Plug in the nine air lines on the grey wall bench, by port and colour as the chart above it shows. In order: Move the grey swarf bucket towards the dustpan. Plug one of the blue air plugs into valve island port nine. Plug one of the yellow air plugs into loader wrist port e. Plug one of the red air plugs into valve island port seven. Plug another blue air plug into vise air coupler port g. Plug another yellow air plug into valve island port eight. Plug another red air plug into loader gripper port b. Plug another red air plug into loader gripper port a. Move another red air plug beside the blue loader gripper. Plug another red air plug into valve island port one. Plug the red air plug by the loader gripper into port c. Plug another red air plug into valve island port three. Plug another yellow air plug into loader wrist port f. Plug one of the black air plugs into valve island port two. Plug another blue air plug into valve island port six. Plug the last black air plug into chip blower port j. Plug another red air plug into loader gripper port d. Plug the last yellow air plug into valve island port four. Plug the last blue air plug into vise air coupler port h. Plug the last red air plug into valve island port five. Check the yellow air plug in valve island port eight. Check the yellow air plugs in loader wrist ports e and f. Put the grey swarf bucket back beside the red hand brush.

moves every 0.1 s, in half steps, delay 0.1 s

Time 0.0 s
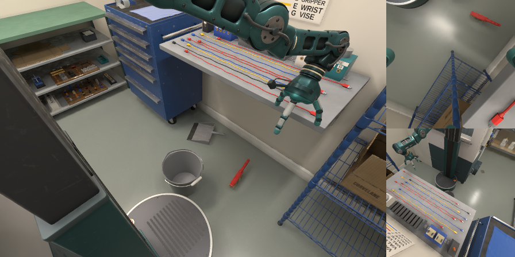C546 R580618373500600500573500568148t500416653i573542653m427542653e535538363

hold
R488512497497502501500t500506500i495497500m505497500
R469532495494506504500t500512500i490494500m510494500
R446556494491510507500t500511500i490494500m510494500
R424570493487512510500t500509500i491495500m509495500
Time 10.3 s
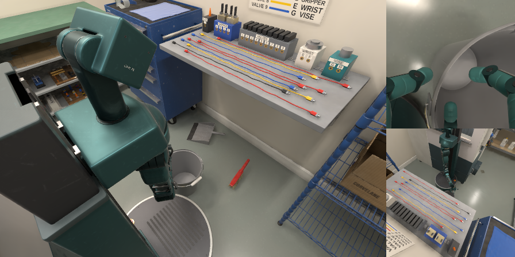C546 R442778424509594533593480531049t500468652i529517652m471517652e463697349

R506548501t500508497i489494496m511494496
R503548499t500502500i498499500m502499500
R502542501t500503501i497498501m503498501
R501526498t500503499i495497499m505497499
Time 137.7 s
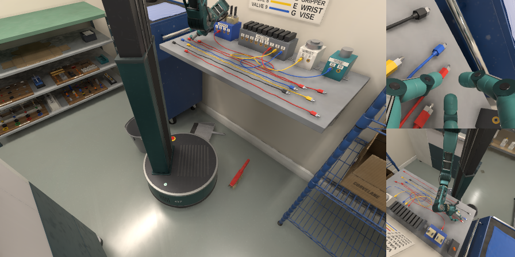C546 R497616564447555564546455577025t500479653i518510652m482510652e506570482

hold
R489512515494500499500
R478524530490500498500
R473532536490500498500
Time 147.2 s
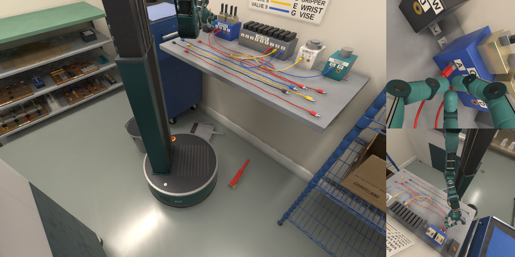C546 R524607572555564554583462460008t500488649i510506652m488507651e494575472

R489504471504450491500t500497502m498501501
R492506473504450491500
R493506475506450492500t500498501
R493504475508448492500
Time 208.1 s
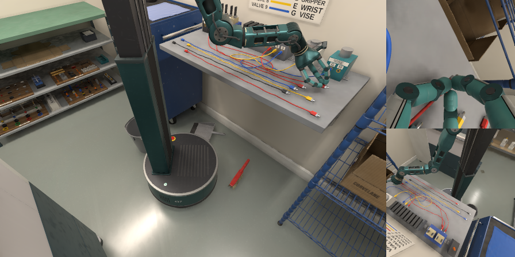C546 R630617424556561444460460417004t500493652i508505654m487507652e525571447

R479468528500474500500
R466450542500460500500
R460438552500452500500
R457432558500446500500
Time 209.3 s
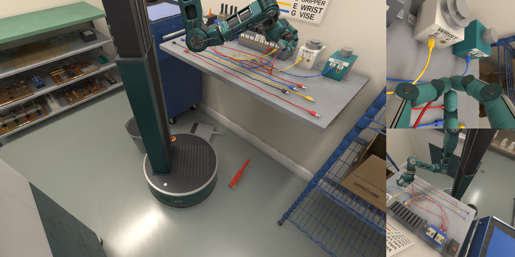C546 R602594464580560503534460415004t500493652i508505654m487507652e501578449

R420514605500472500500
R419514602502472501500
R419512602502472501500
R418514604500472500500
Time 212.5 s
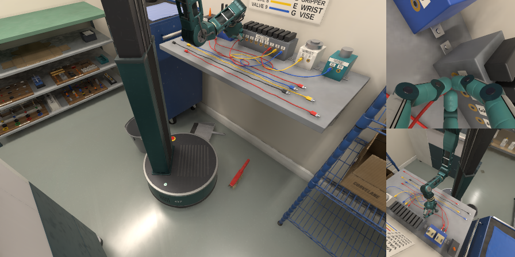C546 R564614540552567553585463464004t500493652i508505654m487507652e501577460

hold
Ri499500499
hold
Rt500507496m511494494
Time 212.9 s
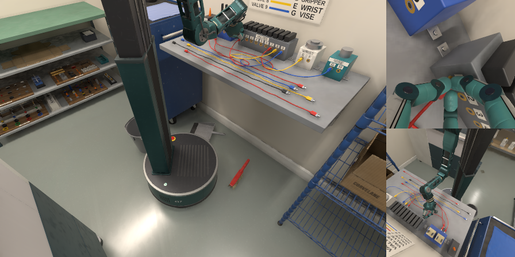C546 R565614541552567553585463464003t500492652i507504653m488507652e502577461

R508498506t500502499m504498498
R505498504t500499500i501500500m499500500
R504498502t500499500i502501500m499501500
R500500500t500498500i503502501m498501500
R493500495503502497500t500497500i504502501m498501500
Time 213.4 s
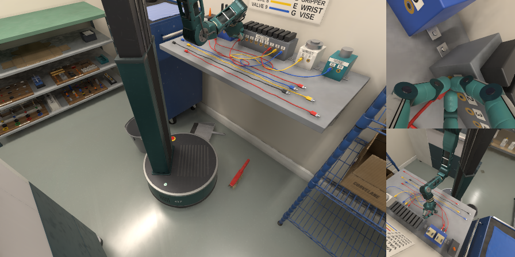C546 R565613541552567553585463464005t500491652i506504652m487508652e502577461

R488500488507502494500t500493500i508505501m495503500
R483502484508504491500t500492500i510506500m495503500
R479502482510504491500t500494501i507504500m497502501
R480504485510504491500i503502500m500500501
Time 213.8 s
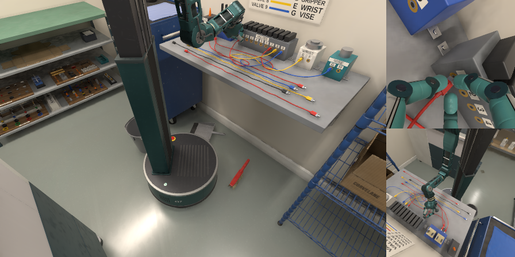C546 R563614540555563555583461461017t500485652i513507653m483510652e497578457

R486506487511504490500m502499501
R492510492509504489500m503498500
R495512496509504489500
R497514497508504491500
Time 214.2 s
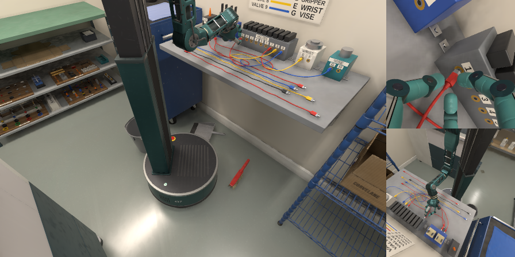C546 R560614537561555557579458455021t500482653i516509653m483510653e491578451

R497514497508504491500
hold
R498504499503502497500
hold
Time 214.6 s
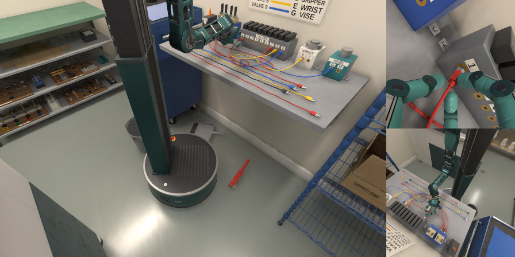C546 R560617537566548558576456451020t500482653i516509653m484509653e488578448

R500502500500500500500
Rt500503500i497498500m503498500
Rt500505500i495497500m505497500
Rt500505500i495497500
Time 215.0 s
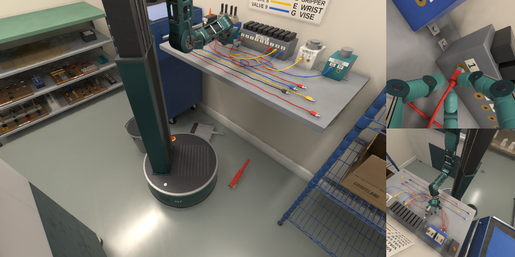C546 R560617537566547559575456451019t500482653i516509653m485509653e488578448

Rt500505500i494497500m505497500
Rt500505500i494497499m505497500
Rt500505500i499499499m505497500
Rt500506500m506497499
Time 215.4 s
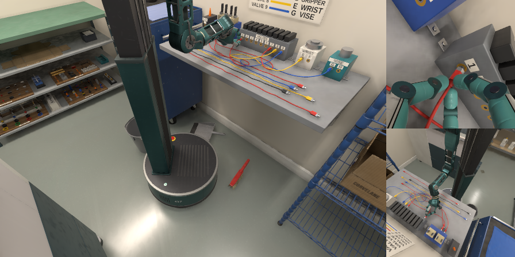C546 R560617537566547559575456451007t500489653i511506654m490506653e488578448

Rt500506499m502499499
Rt500507496i492495496m509495495
Rt500508496i490494496m511494494
R503500503
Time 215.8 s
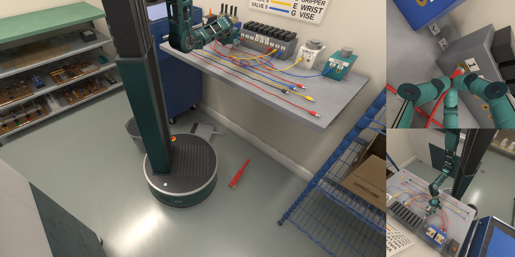C546 R560617536566547559575456451004t500491654i510506652m491505654e488578448

R508498508
R514498513t500507496
R520496515
R524496519
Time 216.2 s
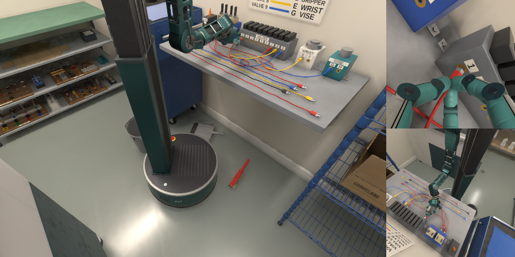C546 R560616537566547559575456451002t500491653i508505652m491505654e488578449

R524496519
Rt500508496m511493494
R511498509
R507500505
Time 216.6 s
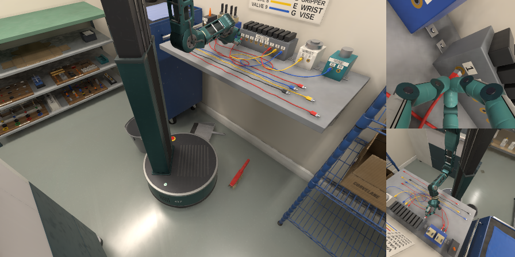C546 R561616538565548558576457451001t500491653i506503651m491505654e490578450

R502502501
R497504497
R497504497i494496496
R497502497t500509496i493496496m513493493
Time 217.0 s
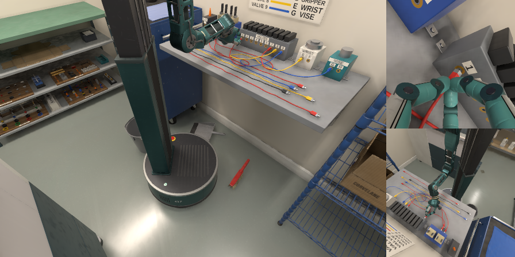C546 R561616537566547558575456451000t500491653i506503651m491505654e489578449

Rt500507497i495497497m510494494
R498502499
hold
Rt500503498i499499499m506497496
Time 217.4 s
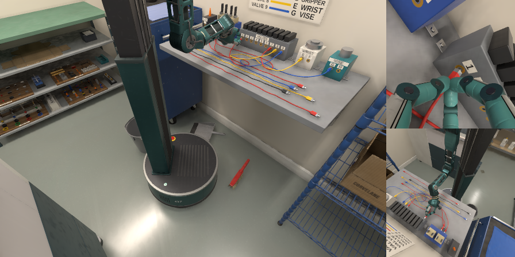C546 R561616537566547559575456451000t500491653i506503651m492505654e488578449

Rt500496499i505503500m498501498
Rt500491499i509505501m493504499
Rt500491499i509505501m493504499
Rt500493500m493504500
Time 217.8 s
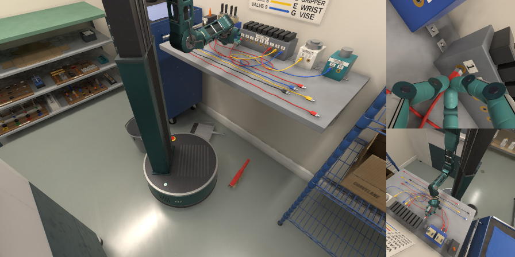C546 R561617537566547558575456451006t500488652i509505651m490506652e488578449

R500498500t500498500m497502500
hold
hold
R498500499
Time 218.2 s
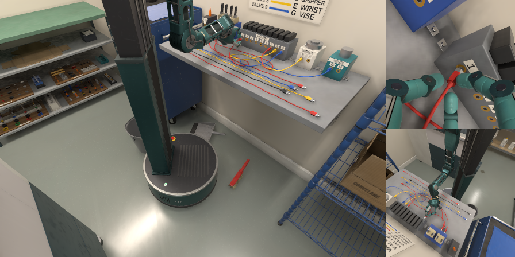C546 R560617537566547558575456451020t500481652i515509652m484509652e488578449

hold
R497500497
hold
hold
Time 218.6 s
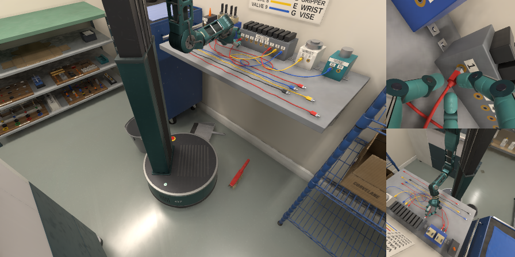C546 R560617536566547559575456451020t500482652i515509652m484509652e488578448

R498500499
hold
R500500500
hold
R502504501
R502506501
R500506500
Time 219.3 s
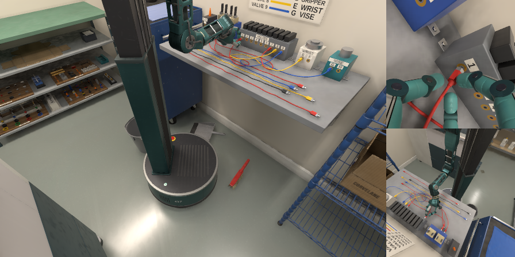C546 R560617536566547559575456451020t500482652i515509652m484509652e488578448

R499502502
hold
hold
Rt500502500i498499500m502499500
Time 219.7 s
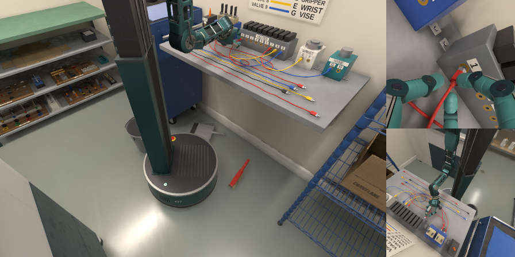C546 R560618537566547558575456451020t500482652i515509652m484509652e488578448

Rt500504500i496498500m504498500
Rt500504500
Rt500504500i496497500m504498500
Rt500504500i501500500m504498500
Rt500504500m504498500
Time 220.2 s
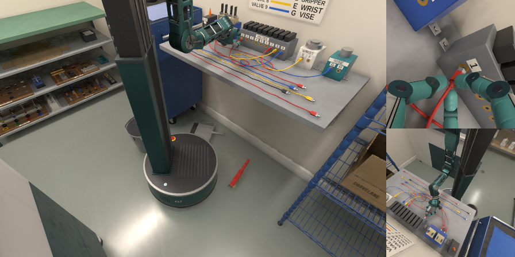C546 R560618537566547559575456451011t500487652i512507653m488507652e488578448

Rt500504500m504498500
Rt500504500m504498500
Rt500504500m504497500
Rt500505500m505497500
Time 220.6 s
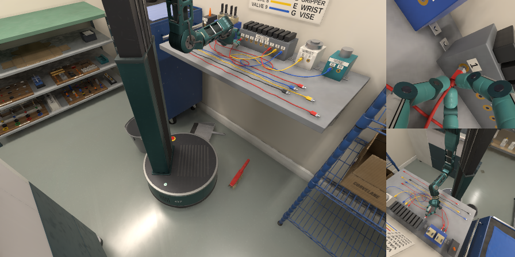C546 R560618537566547558575456451008t500490653i514508653m491505653e488578448

Rt500506499m504498499
Rt500507496i493496496m509495495
Rt500519488i478487486m523486483
Rt500529480i468481475m535480469
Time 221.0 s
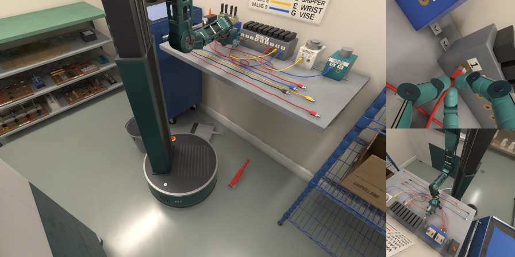C546 R560618537566547559575456451004t500491653i510506651m492505654e488578448

R502500501t500528482i472484479m533481472
Rt500522486i482490487m526485479
Rt500518490i487493492m521488485
Rt500514492i492495495m516491489
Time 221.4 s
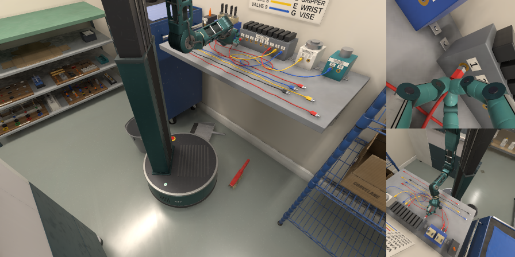C546 R559617536566547559575456451000t500493652i505503648m495503652e488578448

Rt500510495i497498499m511494493
Rt500507497i500500501m508496496
R506496502
R506492502
R508492506
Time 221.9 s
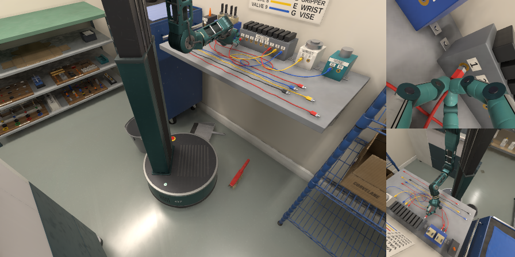C546 R559617536566547559575456451000t500492653i505503649m494504653e488578448

R511494509
R514496513
R519496517
R522496520
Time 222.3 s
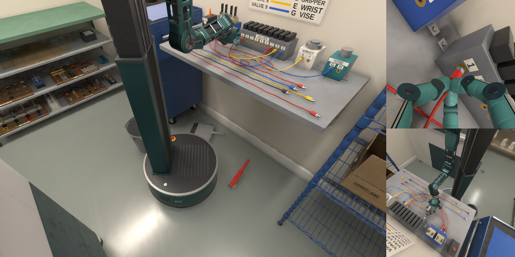C546 R560616536566548558575456451000t500492653i506503649m493504653e488578449

R524494521
R521498518
hold
hold
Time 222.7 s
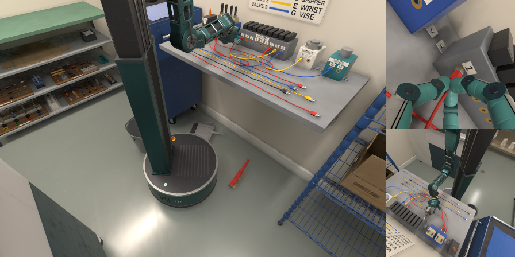C546 R561616538565548558576456451000t500492653i506504649m493504653e490578450

R513500510
R507500505
R502500501
R497502497
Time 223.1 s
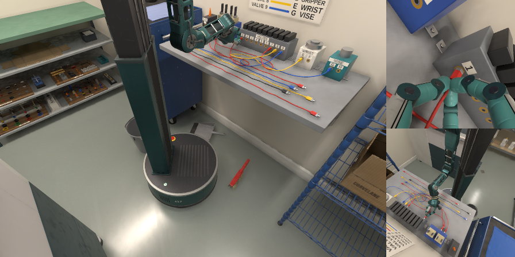C546 R561616537566548558575456451000t500492653i506504650m493504653e489578450

hold
hold
hold
R499500497
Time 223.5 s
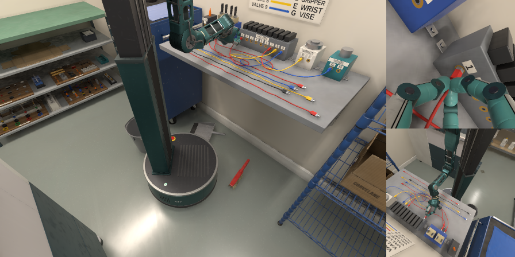C546 R561616537566547559575456451000t500492653i506504650m493504653e488578449

R496500498t500504497i501500500m505497496
R494498498t500497498i505503501m498501498
R492496494t500492499i508504503m493504499
R486482487499500502500t500492500m493504500
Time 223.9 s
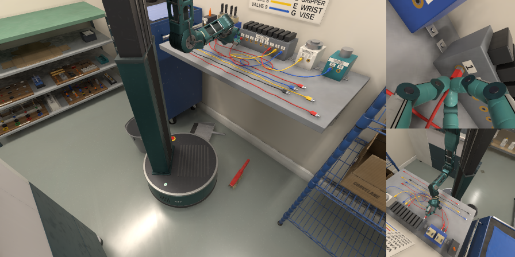C546 R560616537566547558575456451004t500490652i509505650m491505653e488578448

R479466482496500505500t500494500m493504500
R470454478487498516500t500498500m497502500
R460454481479492524500
R449468497481476518500m501500500
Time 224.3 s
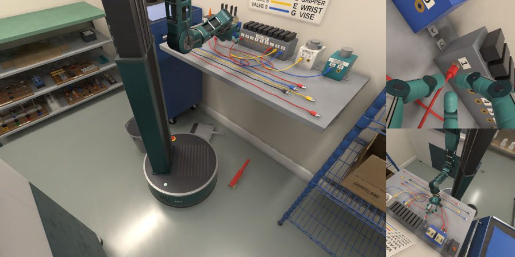C546 R556610534563553557578458453017t500483652i514508653m485509652e486578447

R435488520491458507500
R427502534500448500500
R428506541505446498500
R432510540505446498500
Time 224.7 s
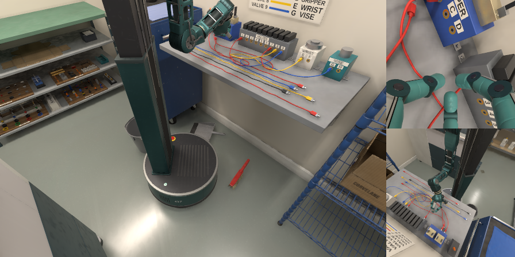C546 R541607537541561568590460481017t500483652i514508653m485508652e488578449

R438514538505450498500
R458532526504466500500
R479544513503482499500
R494532504
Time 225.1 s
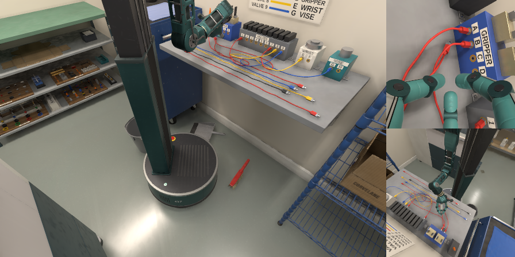C546 R530612544520558579591459507017t500483652i514508653m486508652e490578451

R498512499
hold
hold
R501512503
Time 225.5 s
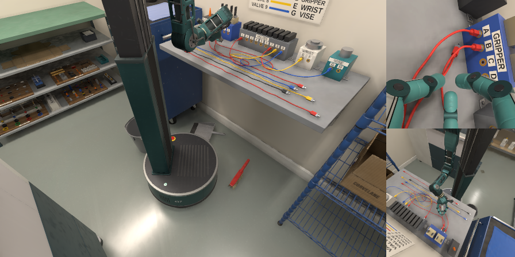C546 R529615544519558579591459508017t500483652i514508653m486508652e490578451

R501526503
R500534500
R500532500
R500530500
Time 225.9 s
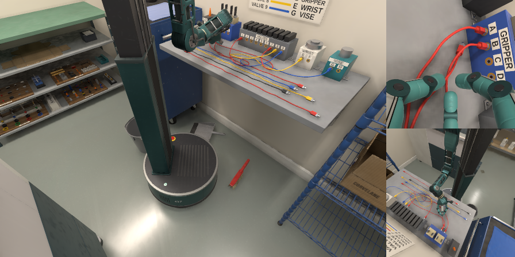C546 R529619545519558579591459508017t500483652i514508653m486508652e490578451

R500528500
R500520500
hold
R500506500499500502500
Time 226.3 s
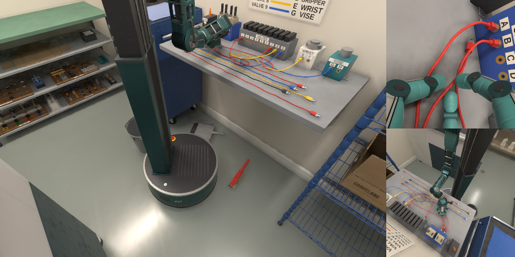C546 R529624545519557580591459508015t500484652i514508653m486508652e490578451

hold
hold
Rt500500501i497498500m501499501
Rt500503501i495497500m503498501
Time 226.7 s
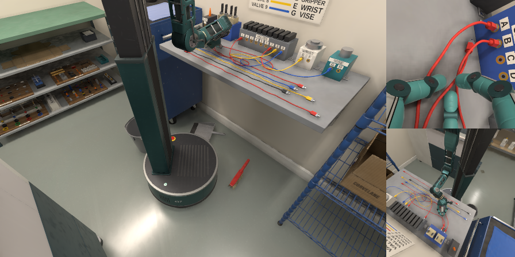C546 R529624545519557580591459508015t500485652i514508653m487508652e491578451

hold
Rt500503501i495497500m504498501
Rt500504500i495497499m504498500
Rt500504501i495497500m504497500
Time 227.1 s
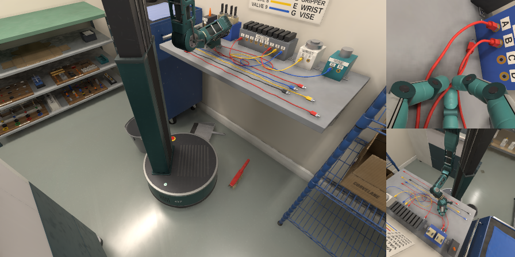C546 R529624545519557580591459508005t500489652i509505653m491505653e491578451

Rt500505500i495497499m505497499
Rt500501499i495497499m506497499
Rt500500499i494496499m507496499
Rt500507497i492495495m509495495
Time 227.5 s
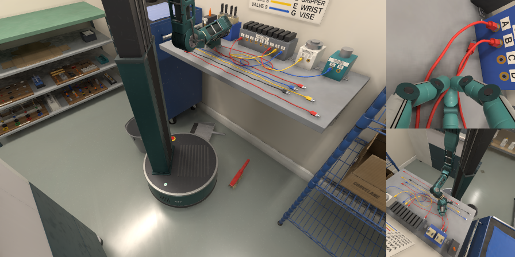C546 R529624545519557580591459508001t500490653i506503654m492505654e491578451

Rt500519490i478488483m522487483
Rt500529481i467481468m534481468
Rt500531478i464479463m536479463
Ri464479464m535480465
